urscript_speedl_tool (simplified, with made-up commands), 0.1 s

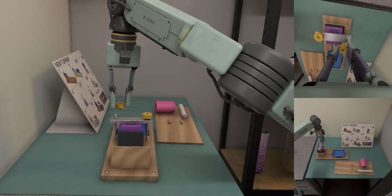R -64 202 694, -5 100 4, -99 -4 -14, 23. Base. Camera 392, 1 27 96, 100 -3 0

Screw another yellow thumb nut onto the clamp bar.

speedl(in_tool([0.040, 0.037, -0.006, 0.08, 0.10, -0.70]), a=5)
rq_move(231)
set_base([0.000, 0.000, 0.00])
